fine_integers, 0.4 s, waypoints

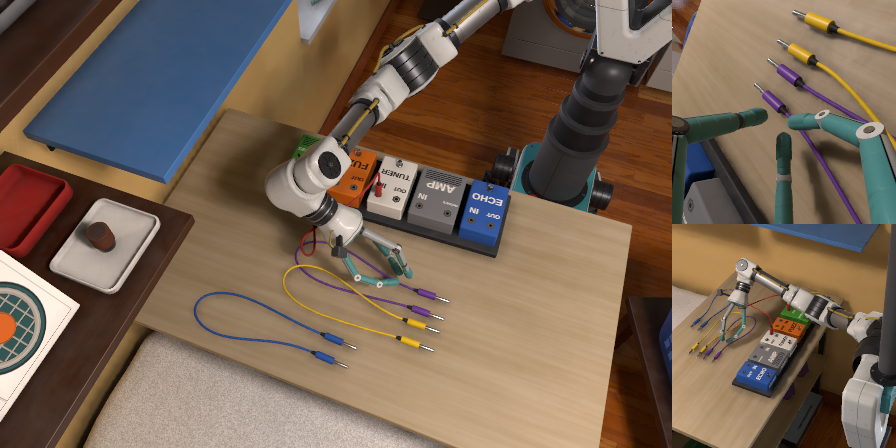R 696 -302 827, 0 72 -69, 0 -69 -72, 18, tips 0 -25 200, 9 6 200, -10 5 199. Base. Camera 1217 -200 1842, -49 -22 -84, -37 93 -2
69582,-30231,82705,-23389,-34,44,1809,0,-2453,19966,931,561,19953,-950,540,19930,0,0,0

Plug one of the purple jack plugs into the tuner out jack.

69570,-26395,80183,-23375,-226,-1,1782,0,-2398,19960,956,538,19981,-942,524,19960,10,6,0
